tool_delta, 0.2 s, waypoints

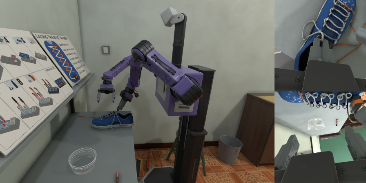R -214 389 965, 5 64 -76, 100 0 7, 94. L -111 432 934, -45 86 -24, -48 -1 88, 4. Base. Camera 567, 1 31 95, 100 -2 0

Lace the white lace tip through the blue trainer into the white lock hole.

R501499501500500500501 L501501502500500500496 B500500500
